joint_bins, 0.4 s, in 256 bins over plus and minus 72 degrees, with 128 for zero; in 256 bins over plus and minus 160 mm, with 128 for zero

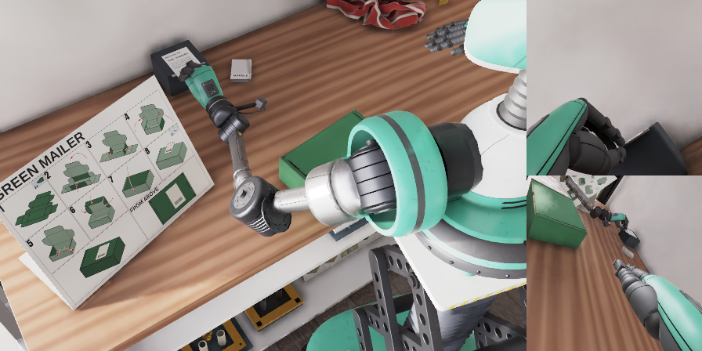R joints 55 72 -57 95 -59 58 117, 480 -266 976, 7 20 -98, 34 91 21, 28, tips 55 104 75, 26 143 98, 4 150 106, -18 147 96, -39 123 85. L joints 34 36 -38 62 -88 -36 135, 701 393 931, 87 25 -43, -42 -11 -90, 0, tips 15 -37 124, 21 -50 125, 4 -51 125, -13 -49 122, -27 -49 109. Torso joints 306. Base. Camera -438 565 1924, 59 -19 -78, -31 -95 -1

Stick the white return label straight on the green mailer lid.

128 129 128 129 128 128 128 74 128 128 128 128 128 128 128 128 128 128 128 128 128 128 128 121 132 133 142 137 128 117 0 127 128 128 128 128 128 128 128 128 128 128 128 128 128 128 128 128 128 128
